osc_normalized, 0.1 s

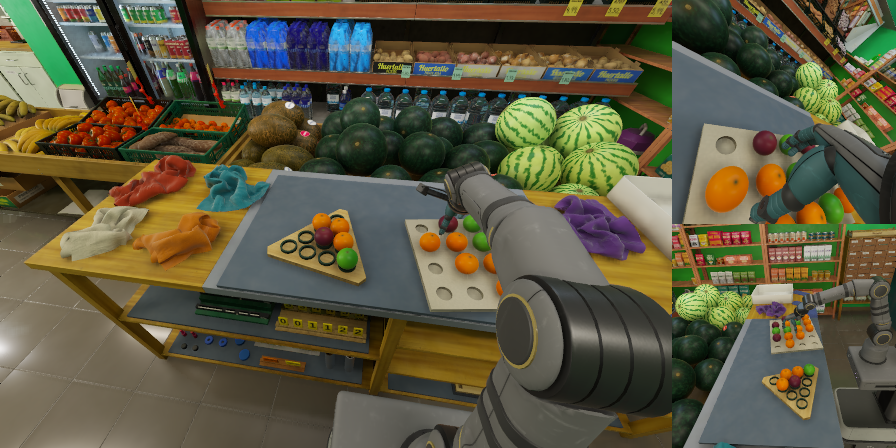R 541 -49 126, 5 5 -100, 82 -58 2, 73, tips 12 -4 104, 18 82 105, 3 82 105. Base. Camera 21 170 577, 72 10 -69, 14 -99 0

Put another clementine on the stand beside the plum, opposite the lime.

[0.008, -0.032, -0.032, -0.003, 0.006, 0.006, -0.82, 0.000, 0.000, 0.000, 0.000, 0.000, 0.000, 0.000, 0.000, 0.000, 0.000, 0.000, 0.000]
